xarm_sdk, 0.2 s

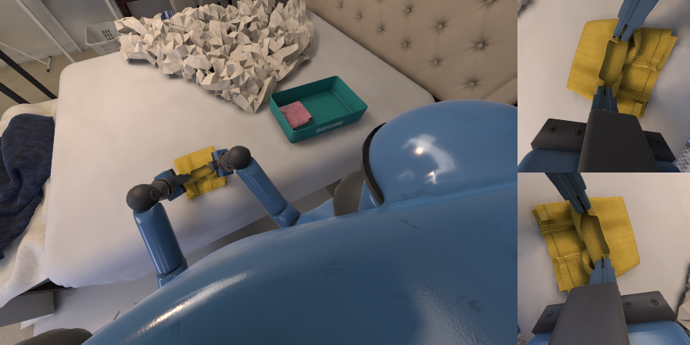R 495 -25 66, 54 37 -76, 84 -15 53, 4. L 493 93 66, 53 -37 -76, -84 -14 -52, 3. Base. Camera 88 -29 680, 42 -22 -88, -45 -89 0
right.set_servo_cartesian([495.1, -24.7, 65.9, 145.2, -22.8, 95.3])
right.set_gripper_position(32)
left.set_servo_cartesian([493.0, 92.6, 66.4, -145.4, -22.9, -95.5])
left.set_gripper_position(28)
base.move(0.0, 0.0, 0.0)

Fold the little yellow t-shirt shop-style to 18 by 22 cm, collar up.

right.set_servo_cartesian([494.6, -24.2, 64.6, 145.2, -22.8, 95.2])
right.set_gripper_position(33)
left.set_servo_cartesian([492.5, 93.1, 64.8, -145.4, -22.8, -95.5])
left.set_gripper_position(10)
